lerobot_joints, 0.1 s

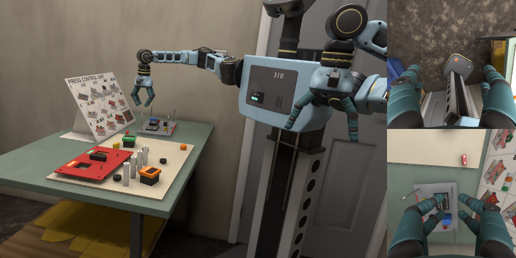R joints 72 113 -75 98 -83 87 -150, 285 -600 958, 0 0 -100, 73 -69 0, 25, tips 19 -21 132, 19 21 131, -19 21 131, -19 -21 131. L joints 129 85 -96 133 -63 112 -9, 301 300 1092, 0 0 -100, 48 -88 0, 112, tips 19 66 131, 19 -66 131, -19 -66 131, -19 66 131. Torso joints 669. Base. Camera 896 601 1237, -59 -76 -28, -80 59 9
{"right_j1.pos": 71.9, "right_j2.pos": 112.8, "right_j3.pos": -74.9, "right_j4.pos": 98.2, "right_j5.pos": -83.4, "right_j6.pos": 87.2, "right_j7.pos": -150.4, "right_grip.pos": 23, "right_thumb_x.pos": 18.7, "right_thumb_y.pos": -20.6, "right_thumb_z.pos": 131.5, "right_index_x.pos": 18.6, "right_index_y.pos": 20.8, "right_index_z.pos": 131.1, "right_middle_x.pos": -18.6, "right_middle_y.pos": 20.8, "right_middle_z.pos": 131.0, "right_ring_x.pos": -18.6, "right_ring_y.pos": -20.9, "right_ring_z.pos": 131.2, "left_j1.pos": 129.5, "left_j2.pos": 85.1, "left_j3.pos": -95.7, "left_j4.pos": 132.9, "left_j5.pos": -63.3, "left_j6.pos": 111.5, "left_j7.pos": -8.8, "left_grip.pos": 100, "left_thumb_x.pos": 18.6, "left_thumb_y.pos": 66.1, "left_thumb_z.pos": 131.1, "left_index_x.pos": 18.6, "left_index_y.pos": -66.1, "left_index_z.pos": 131.0, "left_middle_x.pos": -18.6, "left_middle_y.pos": -66.1, "left_middle_z.pos": 131.0, "left_ring_x.pos": -18.6, "left_ring_y.pos": 66.1, "left_ring_z.pos": 131.0, "t1.pos": 669.2, "forward.pos": 0.0, "left.pos": 0.0, "turn_left.pos": 0.0}

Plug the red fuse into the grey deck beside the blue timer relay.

{"right_j1.pos": 70.0, "right_j2.pos": 101.1, "right_j3.pos": -72.0, "right_j4.pos": 92.2, "right_j5.pos": -86.3, "right_j6.pos": 88.1, "right_j7.pos": -153.0, "right_grip.pos": 23, "right_thumb_x.pos": 18.7, "right_thumb_y.pos": -20.8, "right_thumb_z.pos": 131.6, "right_index_x.pos": 18.6, "right_index_y.pos": 21.4, "right_index_z.pos": 131.1, "right_middle_x.pos": -18.6, "right_middle_y.pos": 20.7, "right_middle_z.pos": 131.0, "right_ring_x.pos": -18.6, "right_ring_y.pos": -20.7, "right_ring_z.pos": 131.2, "left_j1.pos": 129.5, "left_j2.pos": 85.1, "left_j3.pos": -95.7, "left_j4.pos": 132.9, "left_j5.pos": -63.3, "left_j6.pos": 111.5, "left_j7.pos": -8.8, "left_grip.pos": 100, "left_thumb_x.pos": 18.6, "left_thumb_y.pos": 66.1, "left_thumb_z.pos": 131.0, "left_index_x.pos": 18.6, "left_index_y.pos": -66.1, "left_index_z.pos": 131.0, "left_middle_x.pos": -18.6, "left_middle_y.pos": -66.1, "left_middle_z.pos": 131.0, "left_ring_x.pos": -18.6, "left_ring_y.pos": 66.1, "left_ring_z.pos": 131.0, "t1.pos": 669.2, "forward.pos": 0.0, "left.pos": -0.1, "turn_left.pos": 0.0}
